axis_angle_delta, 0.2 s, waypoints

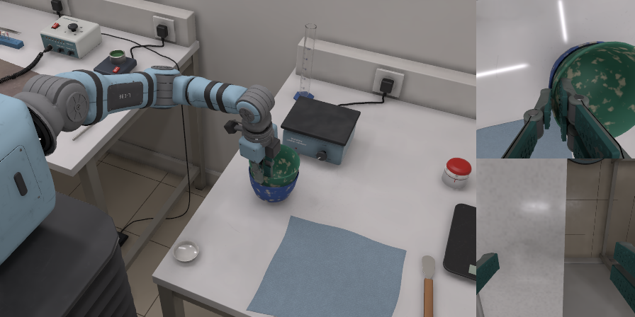R 552 -212 196, 0 0 -100, 0 100 0, 120. L 325 490 118, 2 15 -99, 17 97 15, 8. Camera 647 -330 989, -31 66 -68, 91 42 0

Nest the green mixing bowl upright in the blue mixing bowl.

right position: 0.0 0.0 0.0
left position: 0.0 0.0 0.0; gripper: 2.2
